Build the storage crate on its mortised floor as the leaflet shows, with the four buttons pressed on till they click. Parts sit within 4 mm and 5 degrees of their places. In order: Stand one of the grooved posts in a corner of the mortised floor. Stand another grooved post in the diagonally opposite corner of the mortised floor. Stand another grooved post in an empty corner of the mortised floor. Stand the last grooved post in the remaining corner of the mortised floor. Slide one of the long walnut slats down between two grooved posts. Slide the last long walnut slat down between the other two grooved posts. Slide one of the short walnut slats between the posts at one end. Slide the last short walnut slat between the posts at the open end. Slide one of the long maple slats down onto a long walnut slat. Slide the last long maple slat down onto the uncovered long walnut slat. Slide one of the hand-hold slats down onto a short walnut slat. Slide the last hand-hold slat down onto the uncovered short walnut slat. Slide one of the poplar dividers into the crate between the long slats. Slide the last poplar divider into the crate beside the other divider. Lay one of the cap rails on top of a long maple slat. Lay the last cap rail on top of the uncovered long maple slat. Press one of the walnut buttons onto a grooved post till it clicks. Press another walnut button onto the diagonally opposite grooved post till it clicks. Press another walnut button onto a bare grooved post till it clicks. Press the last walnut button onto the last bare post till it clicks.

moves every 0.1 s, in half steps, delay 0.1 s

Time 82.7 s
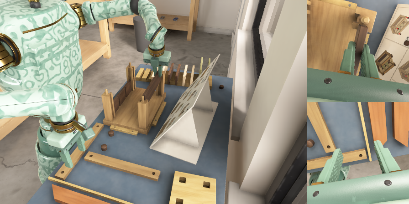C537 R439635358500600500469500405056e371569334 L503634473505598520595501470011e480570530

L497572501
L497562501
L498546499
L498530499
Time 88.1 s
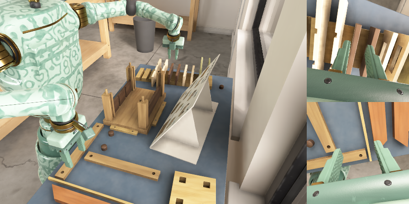C537 R439635358500600500469500405056e371569334 L526639541505598520598500478027e466578573

L496552499e502514497
L496564499498500499500
L497558501
L497544501
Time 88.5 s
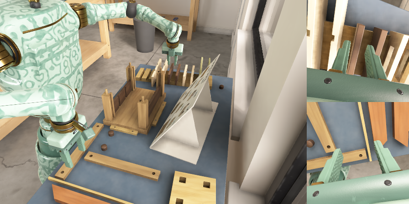C537 R439635358500600500469500405056e371569334 L525651541504598520598500479027e466581573

L498530499
L498520499
L500510500
L500502500
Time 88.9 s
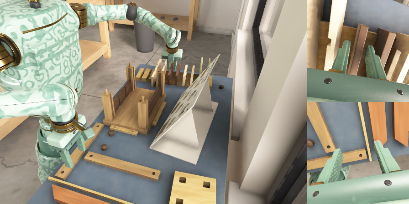C537 R439635358500600500469500405056e371569334 L525657541505598520598500479027e466584572

hold
hold
L500498500500500500473
hold
hold
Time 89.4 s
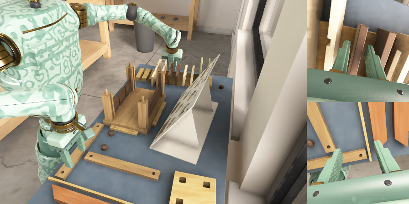C537 R439635358500600500469500405056e371569334 L525657541505598520598500479011e466584572

hold
hold
L497486501
L500470500
L500452500
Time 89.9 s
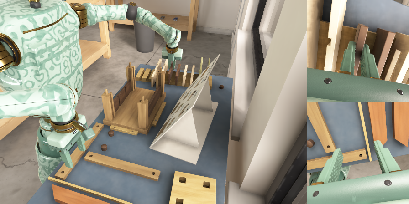C537 R439635358500600500469500405056e371569334 L525655541505598520598499479011e466584572

L498442499500502500500
L493426488500516500500
L488414475500532500500
L483408457502546501500
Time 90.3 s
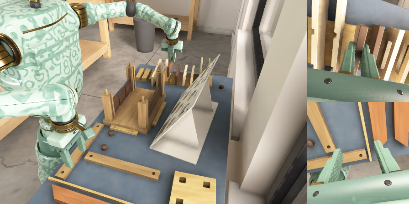C537 R439635358500600500469500405056e371569334 L524642539507598519596499471011e465580574

L475414443501556503500
L470418432501566503500
L465422429499572502500
L462424427499574502500e504468491
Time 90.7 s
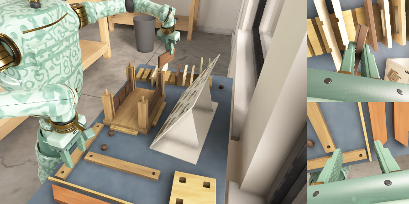C537 R439635358500600500469500405056e371569334 L518622525515598514571499430011e465573574

L460426426501576503500
L457430424502576501500
L454434421500576500500
L449444418499574502500
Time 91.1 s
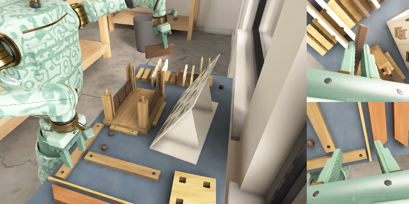C537 R439635358500600500469500405056e371569334 L511610512520598507532500405011e466568572

L446456414499570502500
L443480412499562502500
L445502416499554502500
L455528437499540502500
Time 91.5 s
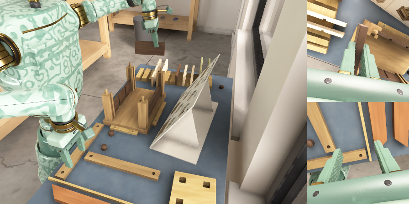C537 R439635358500600500469500405056e371569334 L500603494521598497484500401011e470565565

L472544462500524500500
L487540484
L494528494
L498512499499500502500
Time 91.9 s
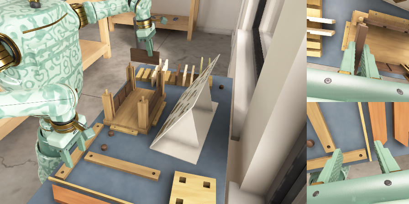C537 R439635358500600500469500405056e371569334 L495610487520598494470500405011e473569561

hold
hold
hold
hold
L501510503498500499500
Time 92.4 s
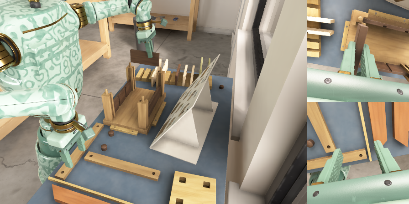C537 R439635358500600500469500405056e371569334 L495611487519598494469500405011e473570561

L502522504
L501530503498500499500
L499530502
L497526501
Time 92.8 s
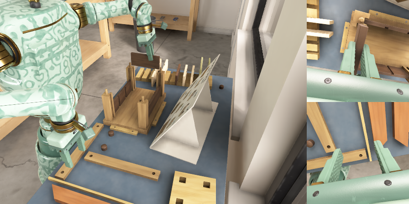C537 R439635358500600500469500405056e371569334 L496616488520598493470499405011e473573562

L497520501
L499514502
L499508502
L500504500
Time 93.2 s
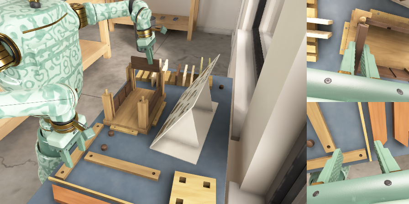C537 R439635358500600500469500405056e371569334 L495620488520598493470499405011e472576562

hold
hold
hold
L497512501
L497530501
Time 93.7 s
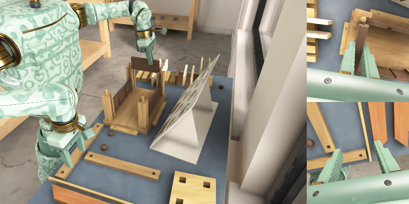C537 R439635358500600500469500405056e371569334 L496621488520598493470499405011e473577562

L499556502
L500572500
L497580501
L497580501
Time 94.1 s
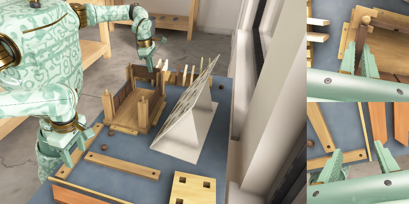C537 R439635358500600500469500405056e371569334 L496633488520598493470500405011e472583563

L497574501
L498562499
L498546499
L497532501
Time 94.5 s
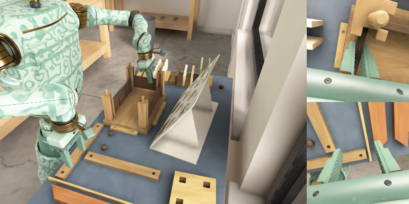C537 R439635358500600500469500405056e371569334 L496649488520598493470500405011e471593562

L497520501
L498514499
hold
hold
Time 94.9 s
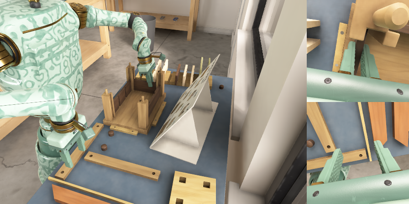C537 R439635358500600500469500405056e371569334 L496652488521598493470500405011e471594562

hold
L500500500500502500516
hold
hold
hold
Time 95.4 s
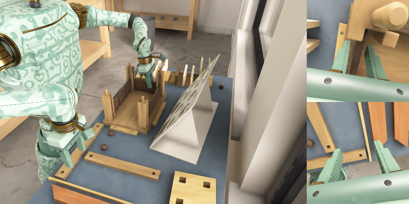C537 R439635358500600500469500405056e371569334 L496652488520598493469500405027e471595562

L499492502
L499478502
L499462502500496500500
L498446506500490500500
L502436523500478500500
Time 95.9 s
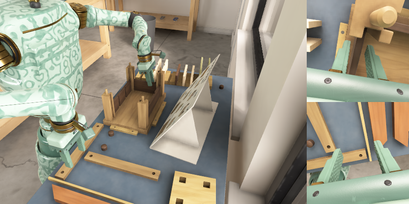C537 R439635358500600500469500405056e371569334 L496648488521598493470500405027e471592563

L506428549500460500500
L518432571500442500500
L535442585500432500500
L551458586502428501500
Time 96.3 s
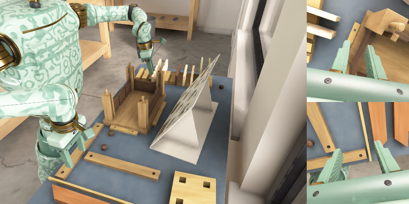C537 R439635358500600500469500405056e371569334 L497635497522598498496499400027e469583568

L563470582502424501500
L569480577502424501500
L573486575502424501500
L576494574503424499500
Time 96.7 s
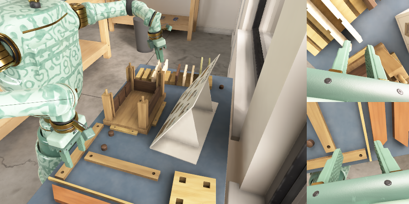C537 R439635358500600500469500405056e371569334 L509628513519598509547499411027e466578573

L579504573501424498500
L577514572501428498500
L572526569501434498500
L561536560501444498500
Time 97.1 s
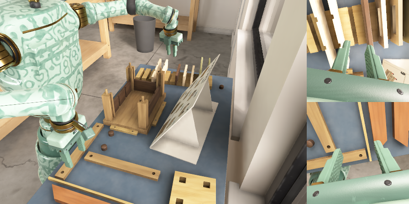C537 R439635358500600500469500405056e371569334 L526629530509598518588500453027e469577569

L547544545502456497500
L529542529502472497500
L513532513
L505520503
